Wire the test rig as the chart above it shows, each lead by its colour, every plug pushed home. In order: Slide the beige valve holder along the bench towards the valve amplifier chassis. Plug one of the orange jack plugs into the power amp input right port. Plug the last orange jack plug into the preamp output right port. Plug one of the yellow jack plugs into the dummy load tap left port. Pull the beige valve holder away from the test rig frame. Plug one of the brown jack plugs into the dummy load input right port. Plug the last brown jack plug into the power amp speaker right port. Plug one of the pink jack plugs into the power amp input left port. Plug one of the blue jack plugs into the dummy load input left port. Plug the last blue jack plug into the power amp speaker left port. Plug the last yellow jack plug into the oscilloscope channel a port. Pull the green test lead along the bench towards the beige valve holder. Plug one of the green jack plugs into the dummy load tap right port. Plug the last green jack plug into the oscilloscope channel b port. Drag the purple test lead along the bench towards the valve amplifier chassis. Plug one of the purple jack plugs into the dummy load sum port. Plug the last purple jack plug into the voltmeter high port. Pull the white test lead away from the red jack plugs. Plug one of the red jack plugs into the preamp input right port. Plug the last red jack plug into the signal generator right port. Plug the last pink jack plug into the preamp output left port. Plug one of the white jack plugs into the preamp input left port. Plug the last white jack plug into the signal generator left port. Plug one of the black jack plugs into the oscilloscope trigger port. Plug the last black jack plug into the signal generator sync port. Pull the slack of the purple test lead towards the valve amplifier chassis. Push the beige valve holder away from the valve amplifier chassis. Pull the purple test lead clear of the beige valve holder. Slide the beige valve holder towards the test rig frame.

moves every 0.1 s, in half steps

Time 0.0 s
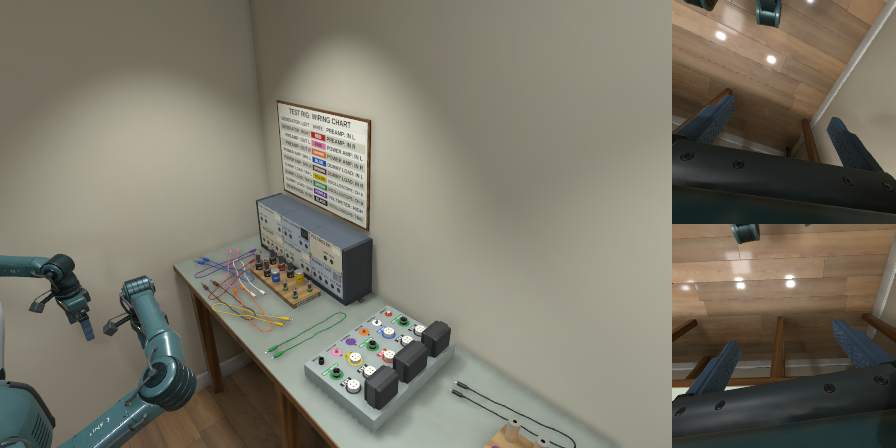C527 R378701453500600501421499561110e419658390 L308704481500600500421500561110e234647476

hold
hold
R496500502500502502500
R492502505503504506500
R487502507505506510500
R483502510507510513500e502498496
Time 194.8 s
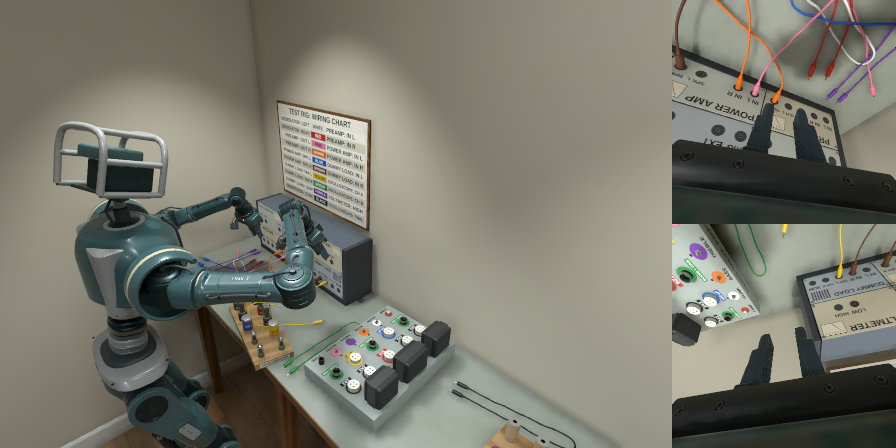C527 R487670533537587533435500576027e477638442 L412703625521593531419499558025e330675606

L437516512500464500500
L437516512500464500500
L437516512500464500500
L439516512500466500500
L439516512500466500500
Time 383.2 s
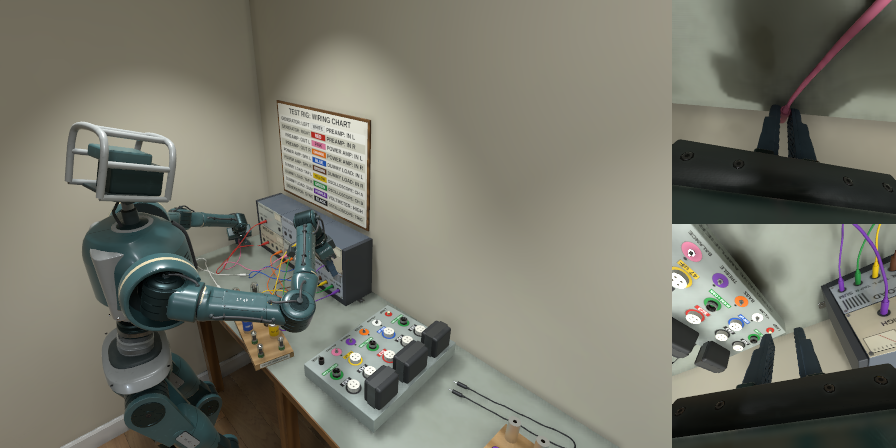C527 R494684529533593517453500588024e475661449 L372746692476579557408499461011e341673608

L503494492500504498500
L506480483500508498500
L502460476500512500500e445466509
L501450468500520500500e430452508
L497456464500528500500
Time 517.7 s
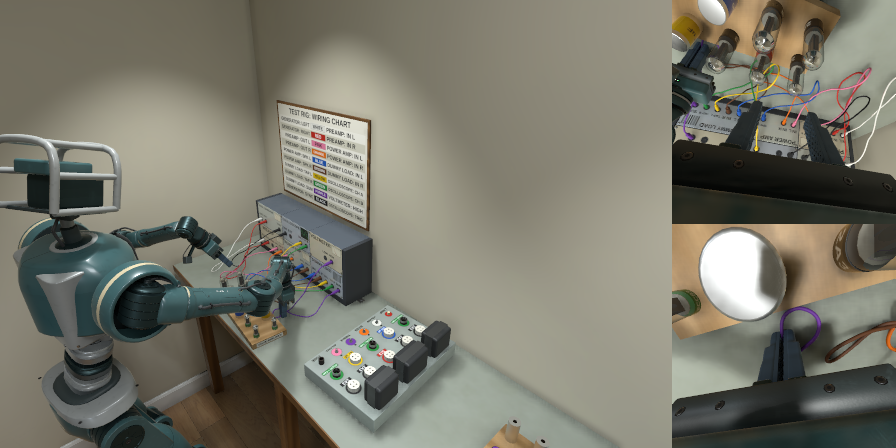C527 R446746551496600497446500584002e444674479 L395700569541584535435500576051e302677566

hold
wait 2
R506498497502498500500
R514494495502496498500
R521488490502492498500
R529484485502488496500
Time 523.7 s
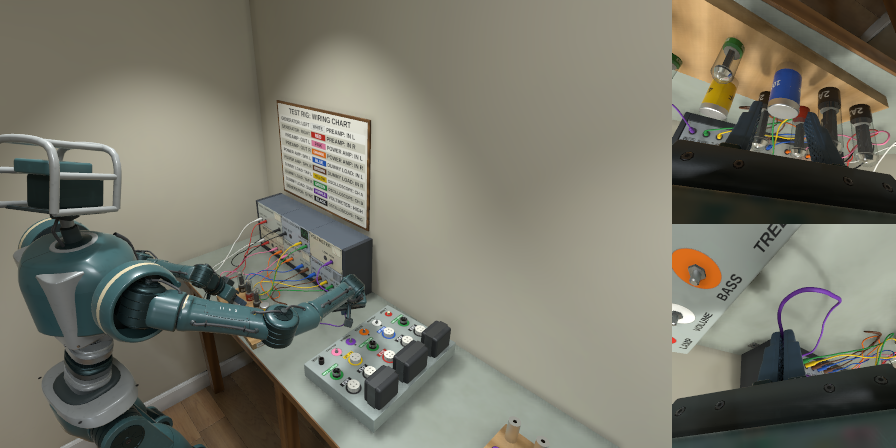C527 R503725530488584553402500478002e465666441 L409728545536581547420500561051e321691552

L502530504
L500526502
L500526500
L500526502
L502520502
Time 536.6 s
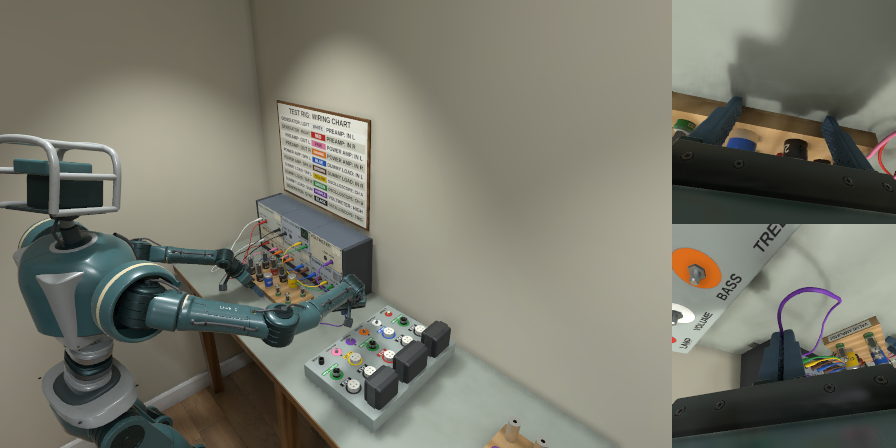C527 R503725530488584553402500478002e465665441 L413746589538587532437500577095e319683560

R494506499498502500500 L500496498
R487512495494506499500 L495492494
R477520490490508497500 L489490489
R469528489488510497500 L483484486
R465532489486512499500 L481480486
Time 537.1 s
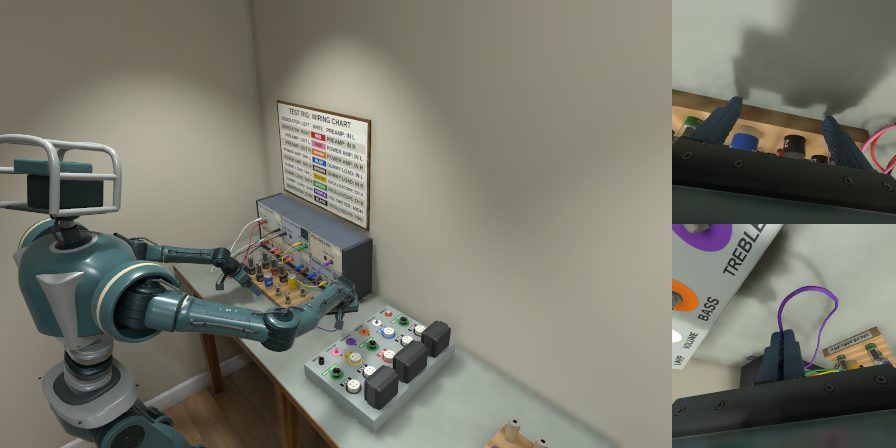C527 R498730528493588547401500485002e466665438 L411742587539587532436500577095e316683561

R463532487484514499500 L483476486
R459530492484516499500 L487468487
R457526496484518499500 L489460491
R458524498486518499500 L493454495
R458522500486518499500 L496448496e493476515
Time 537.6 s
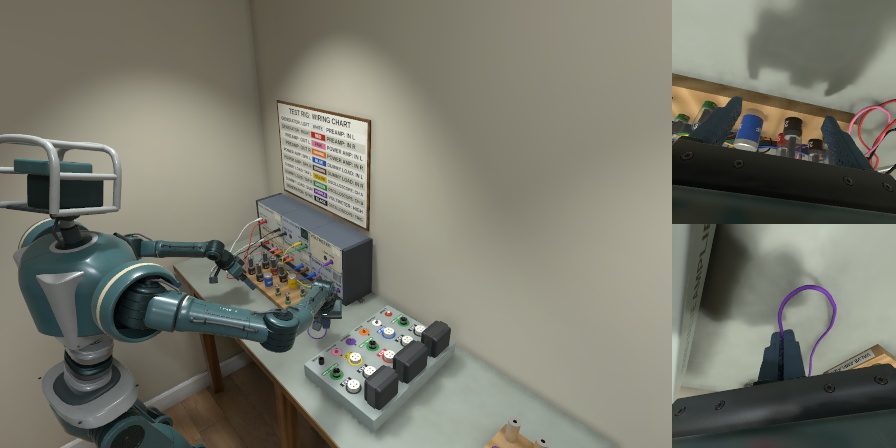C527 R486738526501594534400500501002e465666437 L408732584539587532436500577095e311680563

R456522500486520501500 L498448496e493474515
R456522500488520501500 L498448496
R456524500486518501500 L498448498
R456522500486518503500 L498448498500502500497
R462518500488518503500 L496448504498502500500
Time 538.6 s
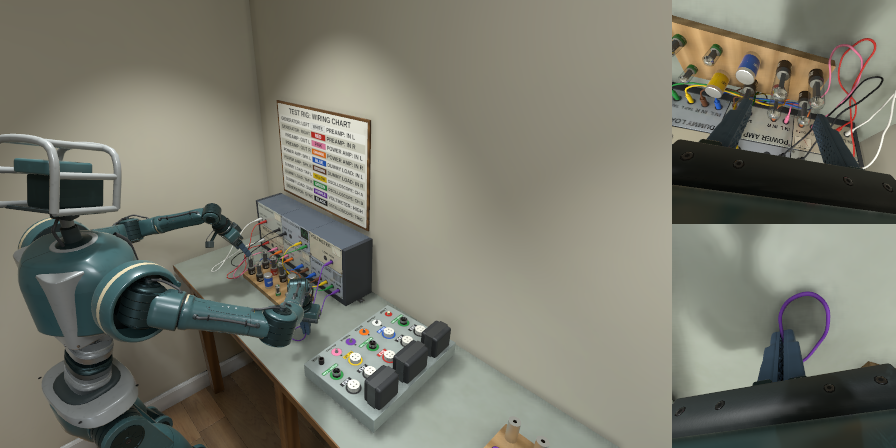C527 R470745527505598518403500525002e463669445 L405702596536589529436501576069e311666570

L495444559496500504500
L497448553496500504496
L498460540496498504500
L498474526
L499488512
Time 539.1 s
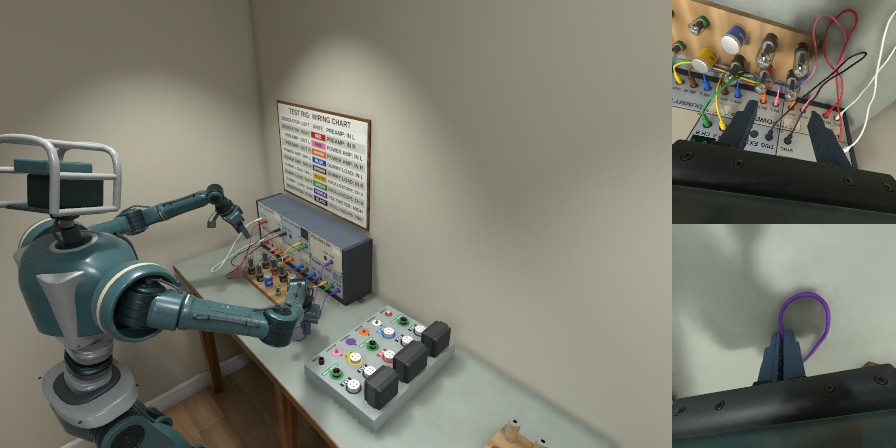C527 R470745527505598518403500525002e463669445 L404691607532591527435500576060e316658571

hold
L500500500
hold
R499508492
R495508494496504502500
R492508497496510502500
R486508501494516503500e497498516
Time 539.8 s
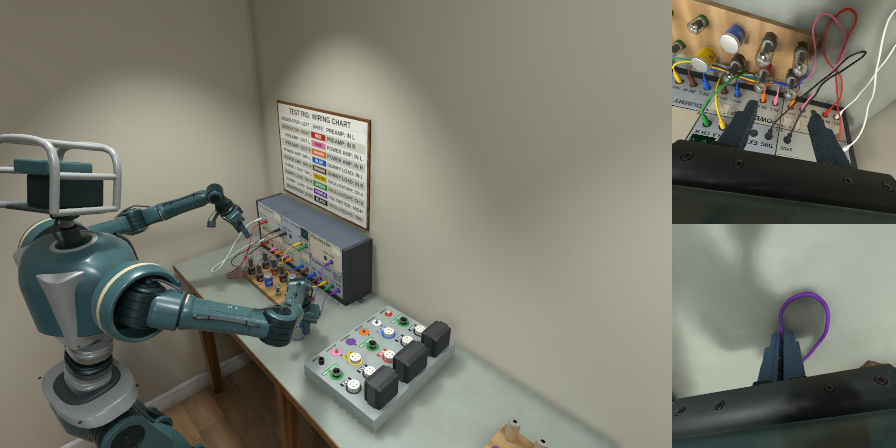C527 R470745527505598517404500529002e463669445 L404691607532591527435500576060e316658571

R480508506492520503500
R477508510492522503500
R477506512494524503500
R477504512494524503500
R477504512494522503500
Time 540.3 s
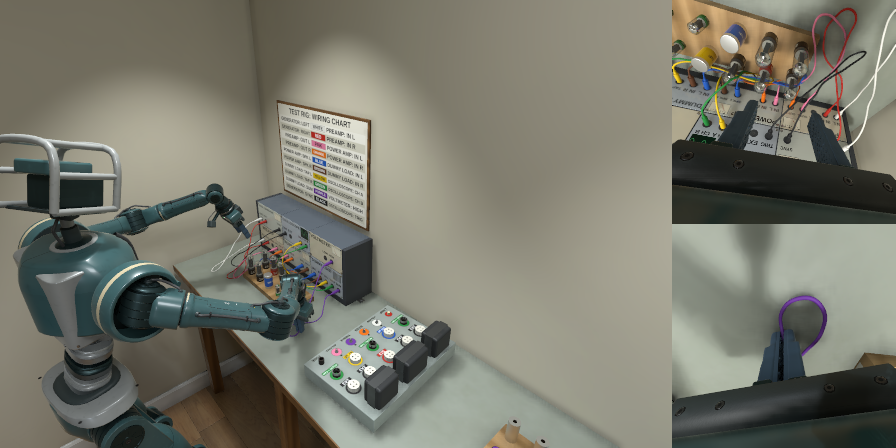C527 R464745530506599511412500548002e461670452 L404691607532591527435500576060e316658571

R483504510496518502500
R488504505498512502500
R494502503
hold
hold
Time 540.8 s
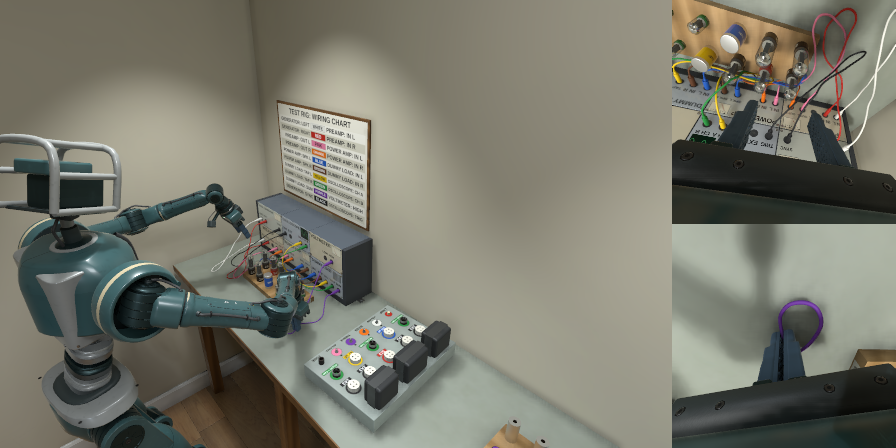C527 R461746532506599509417500556002e460671455 L404691607532591527435500576060e316658571

hold
R500502498500500500519
hold
hold
hold
hold
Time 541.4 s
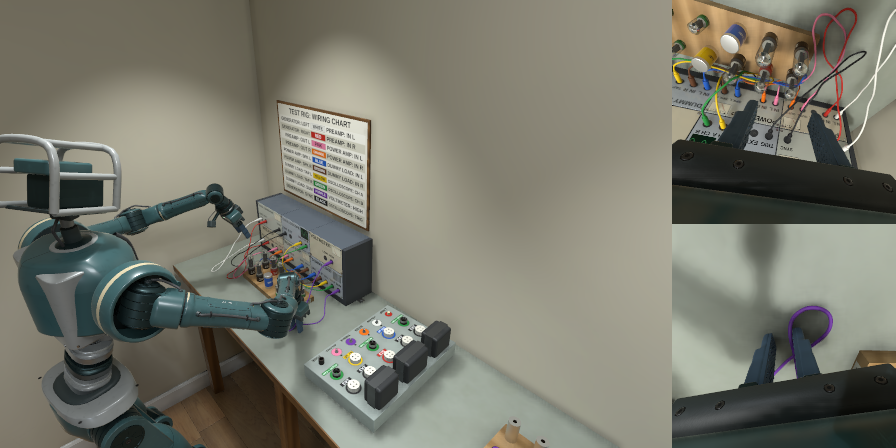C527 R461746532506599509417500556021e460671455 L404691607532591528435500576060e316658571

hold
R500496502
R500490502
R500480502
R500470500
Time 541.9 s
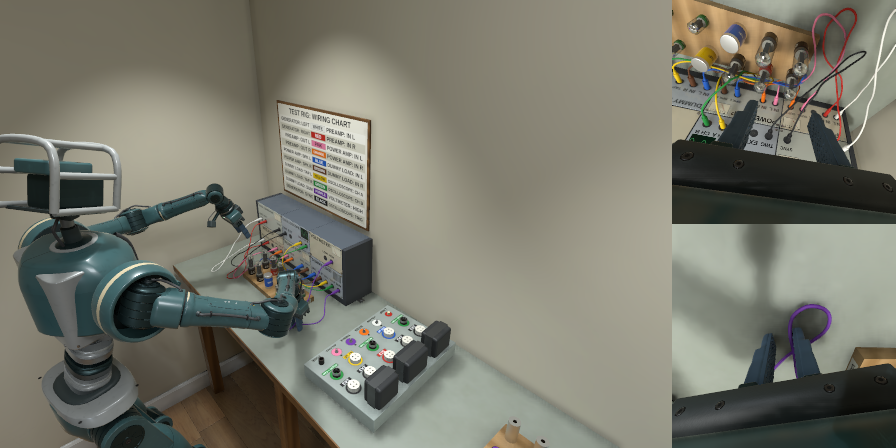C527 R461744532506599509417500556021e460670455 L404691607532591527435500576060e316658571

R502462498
R502456500
R500450500500502500505
R496444498
R496434496500500500507e513466493
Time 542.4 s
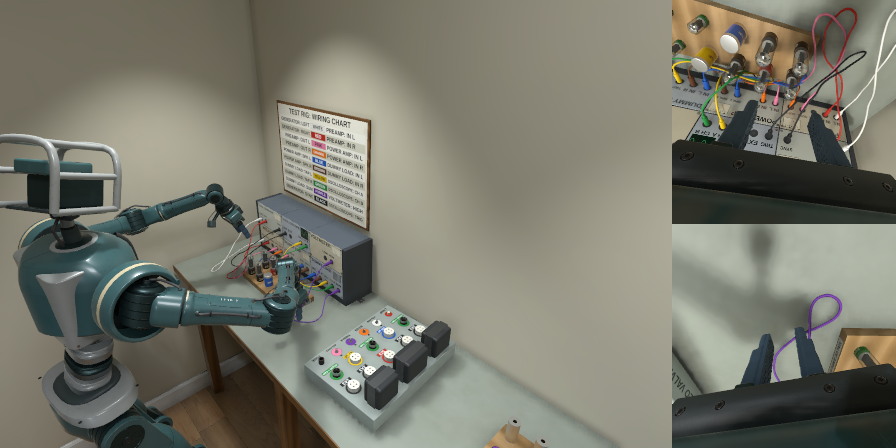C527 R461731532506599509418500557026e463665453 L404691607532591527435500576060e316658571

R496428496
R496426496498500500506
R495428494
R496440496
R496458498
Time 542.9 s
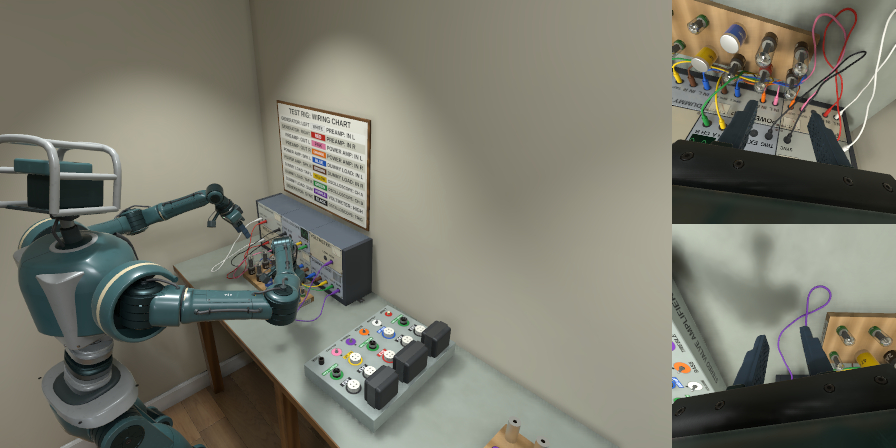C527 R459711531506599509418500557038e465657451 L404691607532591527435500576060e316658571

R498478498
R500490500
R500498500500500500503
hold
hold
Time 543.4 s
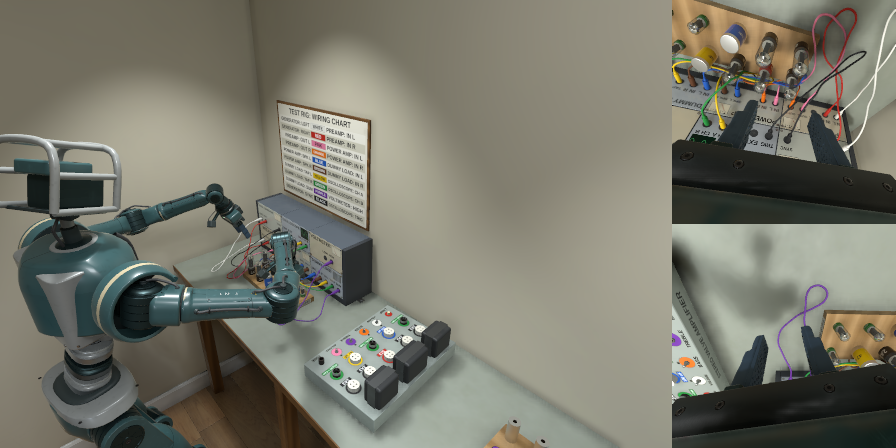C527 R459708530506599508418500557041e466656451 L404691607532591527435500576060e316658571

hold
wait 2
R503492510502500500503
R506482522506502497510
R509470537508504495500
R511458551509506493509
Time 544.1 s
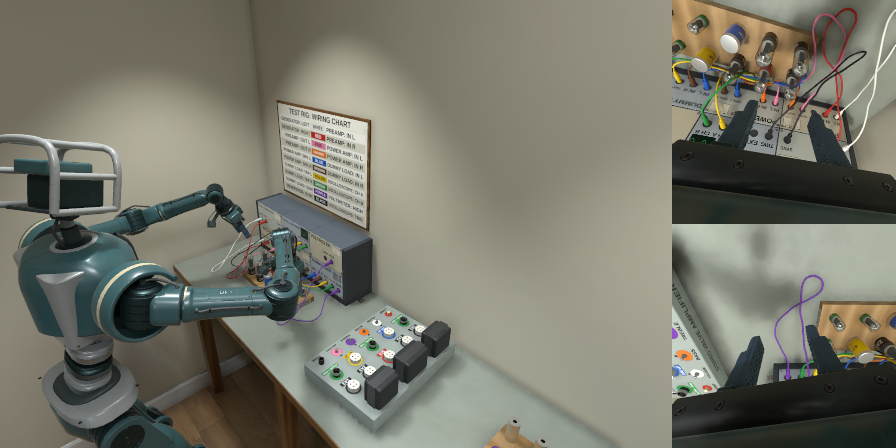C527 R460705535508599512418500558051e465655454 L404691607532591528435500576060e316658571

R513450559513506491500
R514448561513506489509
R516446563513508489500
R514448563513508489509e484472544
R513450559513506491500e484472542
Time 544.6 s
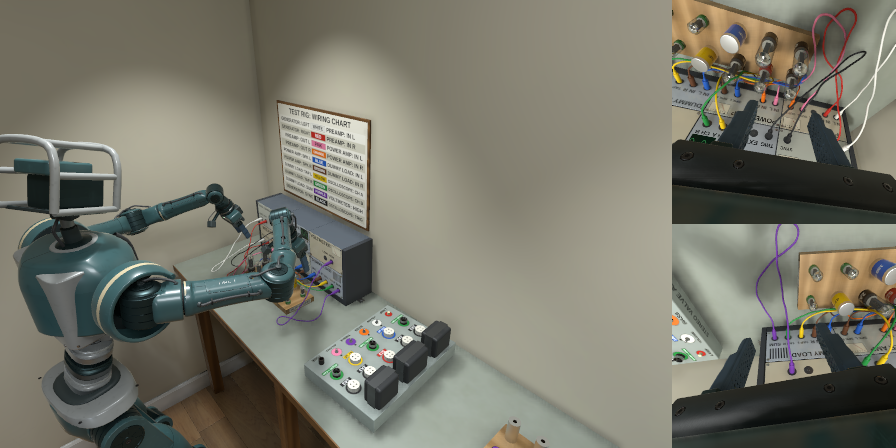C527 R464690552518596522423500563077e461649465 L404691607532591528435500576060e316658571

R513452555511506491503e483472534
R510464541509504493500e486480527
R507478528506502495500 Le498492502
R505490512
R500496504502500498500
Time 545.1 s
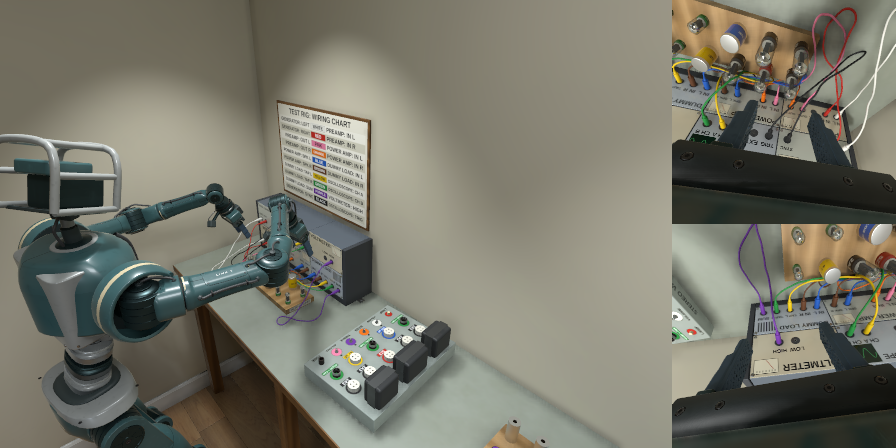C527 R466682562524593528425500566080e458643472 L404690607532591528435500576060e315657572

hold
hold
hold
hold
hold
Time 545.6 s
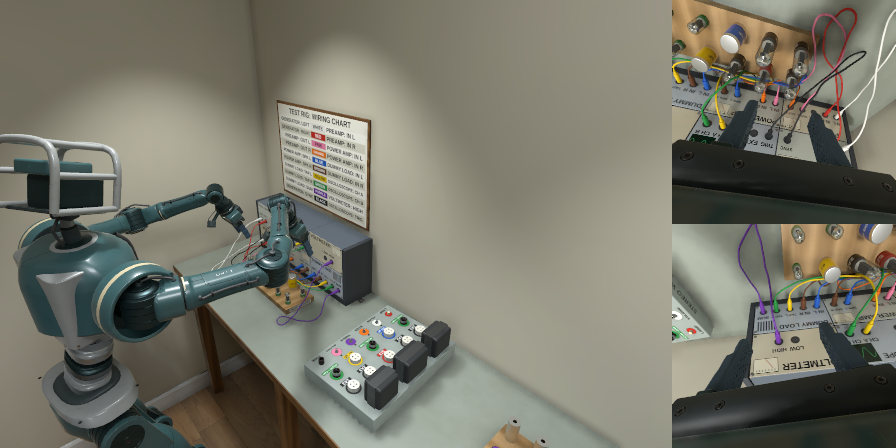C527 R466682562525593528425500566080e458644472 L404691607532591527435500576060e315657572

hold
hold
hold
hold
hold
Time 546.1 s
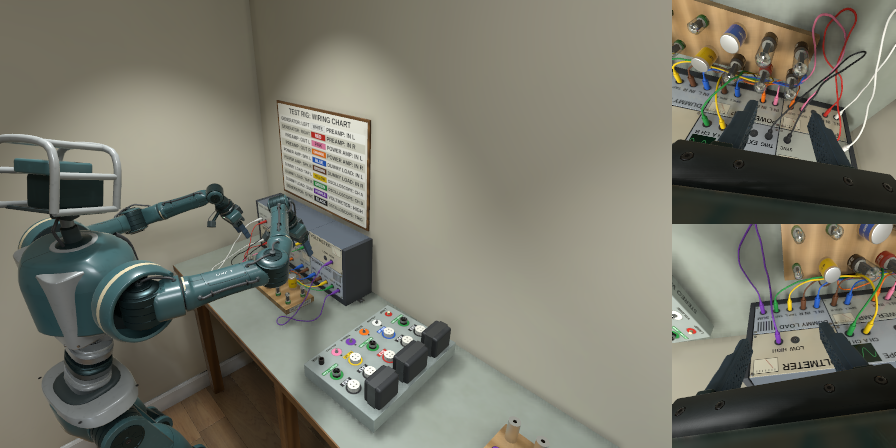C527 R466682562525593528425500566080e458644472 L404691607532591527435500576060e315657572

done
